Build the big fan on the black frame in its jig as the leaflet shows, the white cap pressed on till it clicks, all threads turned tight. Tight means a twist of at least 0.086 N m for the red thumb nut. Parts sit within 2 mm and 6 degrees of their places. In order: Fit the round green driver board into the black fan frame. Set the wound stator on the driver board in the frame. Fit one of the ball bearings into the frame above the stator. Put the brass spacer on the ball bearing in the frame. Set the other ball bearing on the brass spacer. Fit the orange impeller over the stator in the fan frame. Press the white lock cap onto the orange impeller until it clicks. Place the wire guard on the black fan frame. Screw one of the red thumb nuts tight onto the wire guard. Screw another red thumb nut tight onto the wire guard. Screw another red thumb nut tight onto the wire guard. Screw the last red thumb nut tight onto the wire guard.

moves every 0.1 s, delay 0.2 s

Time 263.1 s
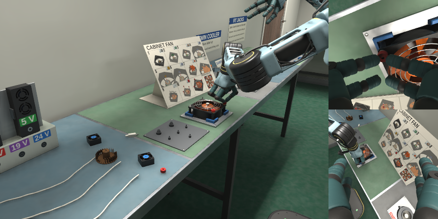C523 R603519558422560480469491595112t519434631i519566631m481566631r481434631e712520585 L561603511493599512417501444006t519511609i519488609m481490609r481510609e559547428

L503500500500522500500t500498498i500503498m500502498r500498498
L507500502500546501500t500493496i500509494m500507494r500493494
L509500502500563501500t500490493i500514489m500511489r500488489
L511500500500570500500t500490493i500515488m500512489r500488489
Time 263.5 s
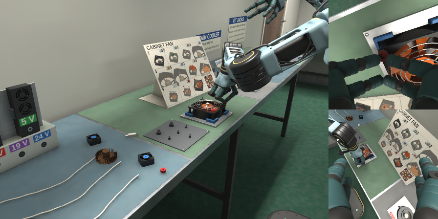C523 R603519558422560480469491595112t519434631i519566631m481566631r481434631e712520585 L561603511494599512414501449006t519511609i519489609m481494609r481507609e559547428

L512500498500572500500t500490492
L511500496501572500500r500489491
L510500494501572500500
L509500492501572500500
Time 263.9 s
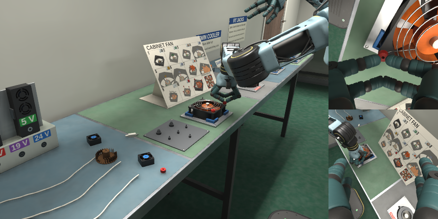C523 R603519558422560480469491595112t519434631i519566631m481566631r481434631e712520585 L565603512503599513403500525005t519510609i519489609m481495607r481505607e557544428

L507500490500572500500
L505500489500572500500
L502500488500572500500
L500500488500572500500
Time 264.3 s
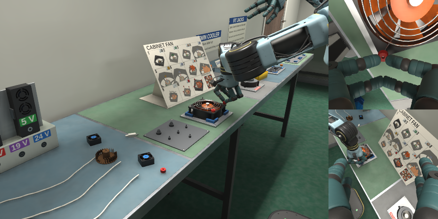C523 R603519558422560480469491595112t519434631i519566631m481566631r481434631e712520585 L568603509512599506456500590005t519510609i519489609m481495607r481505607e556540430

L498500488500572500500
L496500489500572500500
L494500491500572500500
L492500492500572500500
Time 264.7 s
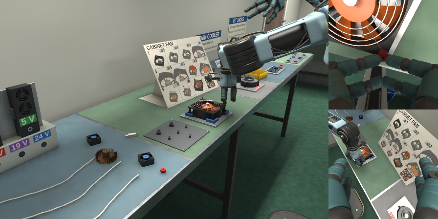C523 R603519558422560480469491595112t519434631i519566631m481566631r481434631e712520585 L568603506513599496530500596005t519510609i519489609m481495607r481505607e554537433

L491500494500572500500
L490500496500572500500
L489500499500572500500
L489500501500572500500
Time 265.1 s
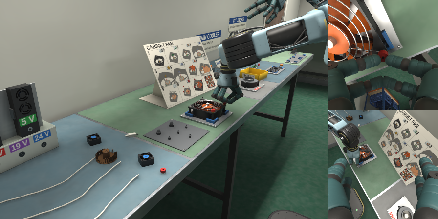C523 R603519558422560480469491595112t519434631i519566631m481566631r481434631e712520585 L565603502504599487596500529005t519510609i519489609m481495607r481505607e553534435

L490500503500572500500
L491500505500568500500
L494500504500548500500
hold
